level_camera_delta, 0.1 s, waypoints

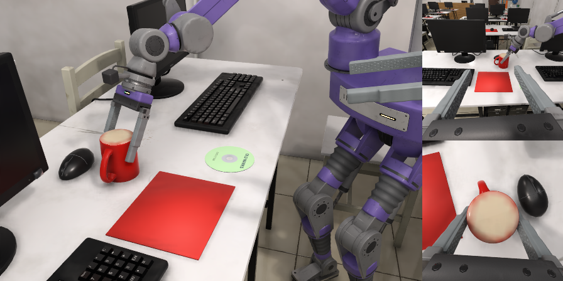R -205 426 729, -30 88 -36, -76 0 65, 76. L 198 179 493, -91 24 33, 31 -10 94, 80. Camera 487, 0 48 88, 100 0 0

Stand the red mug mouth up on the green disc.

R500496500500500500490 L498502502503501499500
